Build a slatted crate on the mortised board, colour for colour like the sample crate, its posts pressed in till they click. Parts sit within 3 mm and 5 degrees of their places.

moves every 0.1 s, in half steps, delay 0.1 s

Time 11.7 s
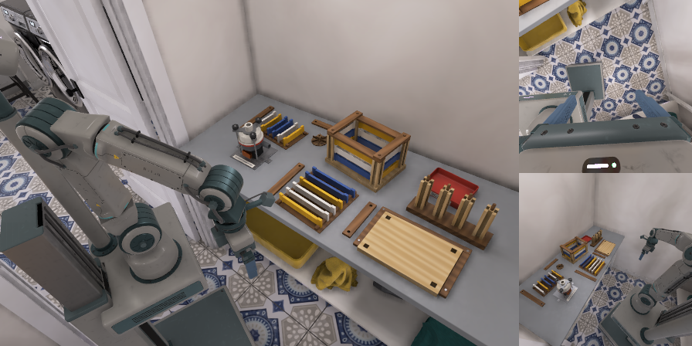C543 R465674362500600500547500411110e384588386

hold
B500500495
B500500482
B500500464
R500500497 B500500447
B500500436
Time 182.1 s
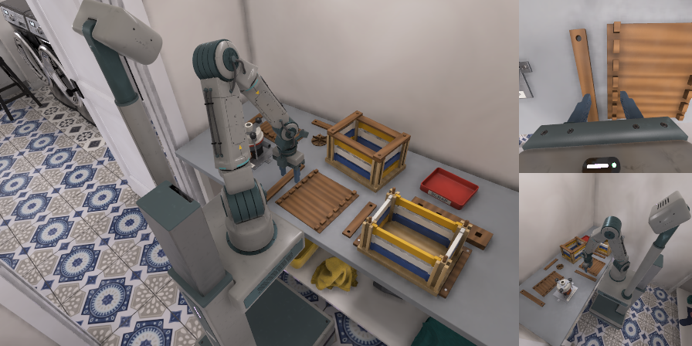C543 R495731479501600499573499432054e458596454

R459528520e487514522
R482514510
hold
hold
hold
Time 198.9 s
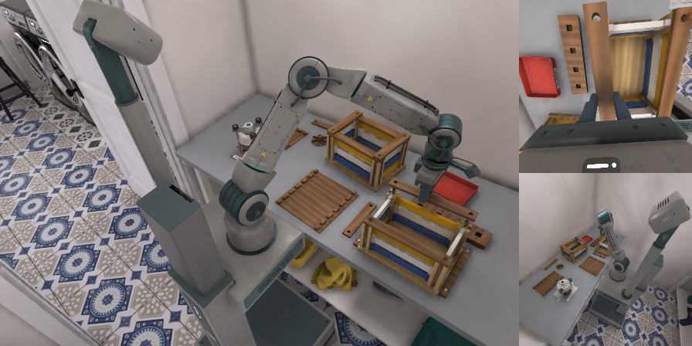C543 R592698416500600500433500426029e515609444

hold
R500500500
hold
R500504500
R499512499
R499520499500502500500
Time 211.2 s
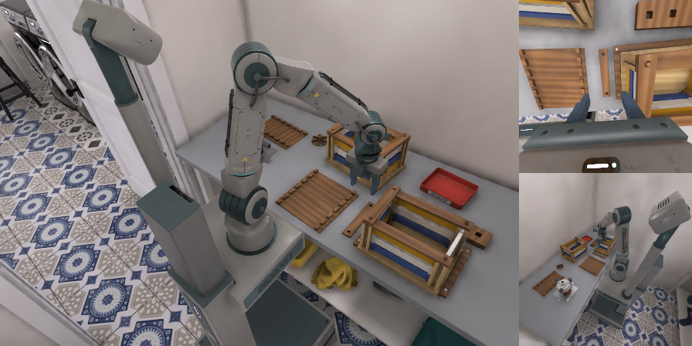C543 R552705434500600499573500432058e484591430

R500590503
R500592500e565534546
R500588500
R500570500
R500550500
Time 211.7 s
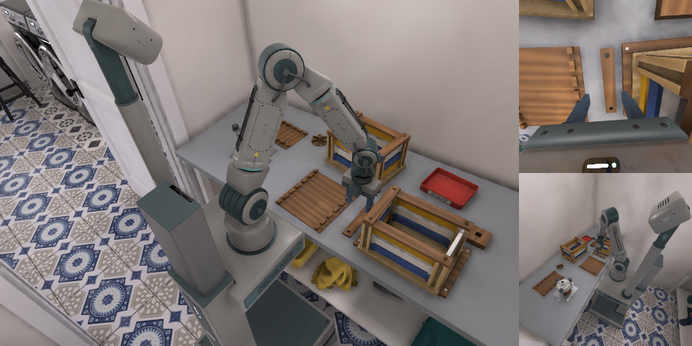C543 R551729435499600499573500432058e500599442

R500526500
hold
hold
hold
R500516500
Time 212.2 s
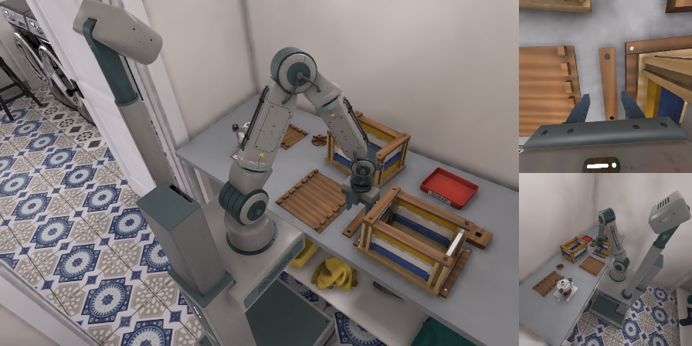C543 R551736435500600499573500432058e505602444

R500530500501502499500
R500536500
R500530500
R500520500
hold
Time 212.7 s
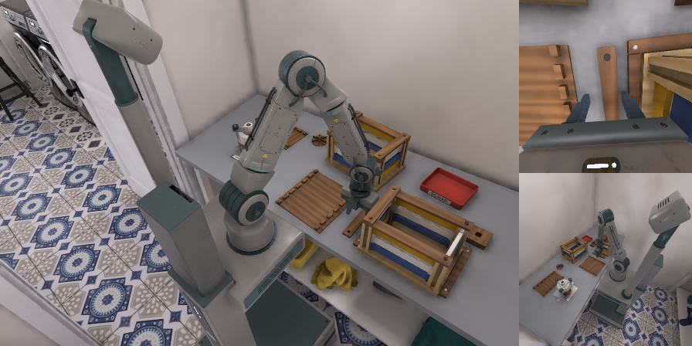C543 R551742435500600500572500431058e511605443

hold
R500498500500500500460
R500500500500500500460
R500500500500500500460
R500500500500500500471
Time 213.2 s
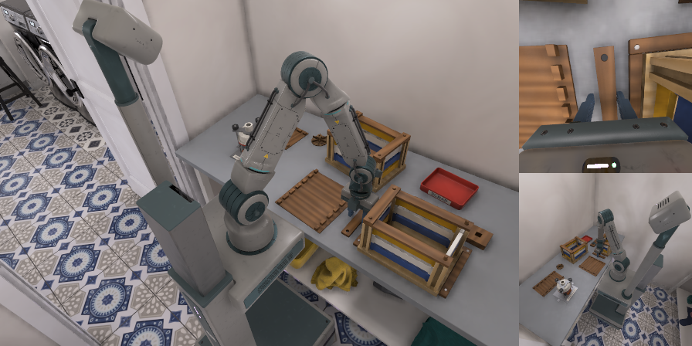C543 R551743435500600500572500431029e512606443

hold
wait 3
R500480500
R500456500
R499418499
R503388495
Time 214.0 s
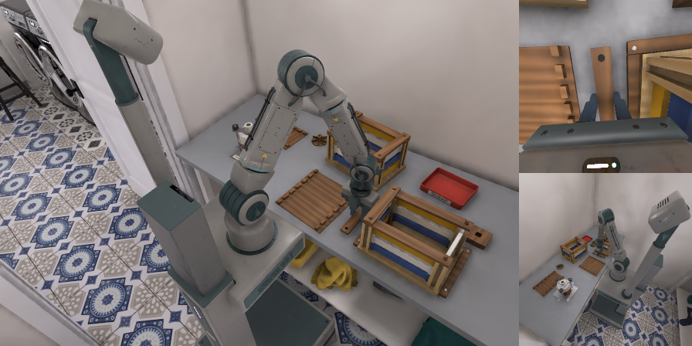C543 R551739435500600500572500431029e508603443

R511370488
R520368477e422460455
R535376461
R550390445499498501500
R571428423
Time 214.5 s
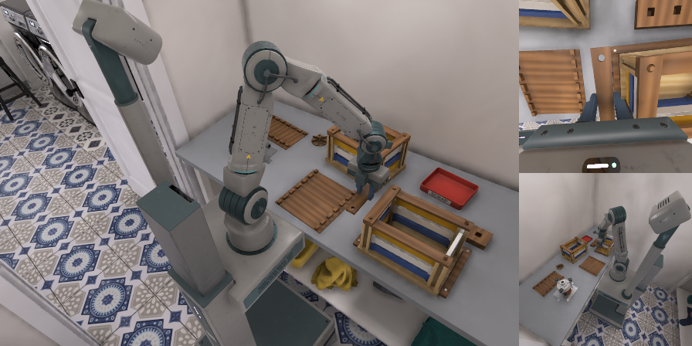C543 R555707431500600501572500431029e488592433

R587466408
R597492402
R598500399
R596502398
R596502400e599554481
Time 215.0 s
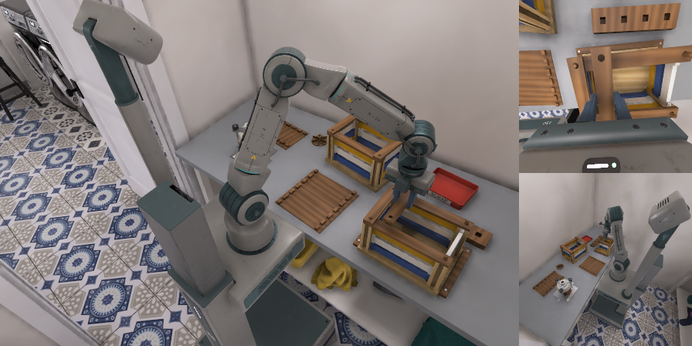C543 R577697408499600500573501432029e503598432

R593502403500498497500e595558471
R586502410
R565500431
R543500456
R519498480
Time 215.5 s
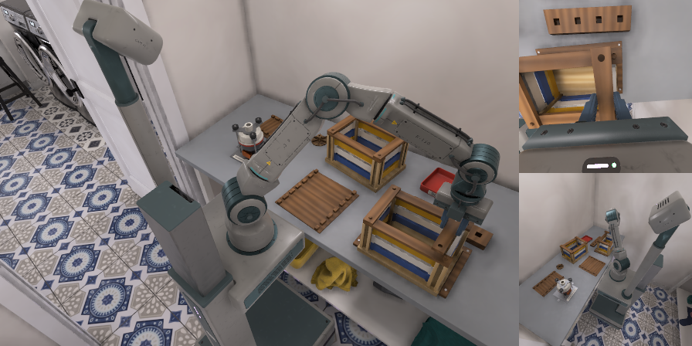C543 R600698385500600501574500432029e526611424

R506498495500500500500
hold
R499500501
hold
hold
hold
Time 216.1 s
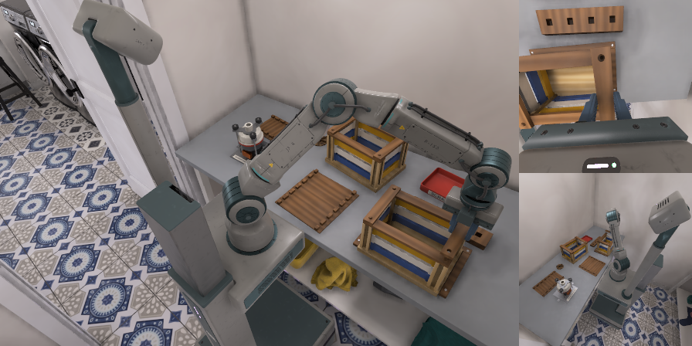C543 R602698382500600501574500432029e528613422

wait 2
R499510501
R499520501
R500526500
R500526500
R500526500
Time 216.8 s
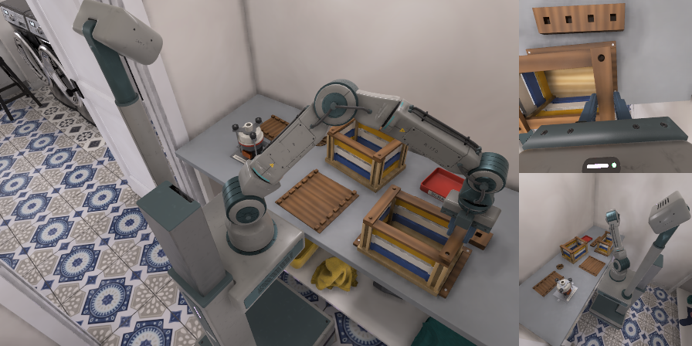C543 R602702382500600500574500432029e529614422

R500522500
R500514500
hold
hold
R500502500500500500521
R500498500
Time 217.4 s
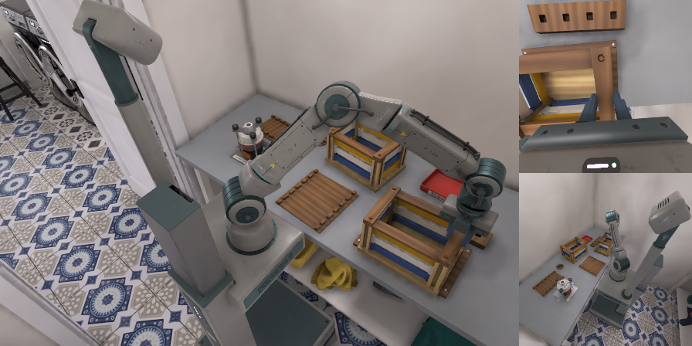C543 R602705382500600500574500432029e530615422

R500486500
R497468503
R489446515
R484430530500500500510
R476422545
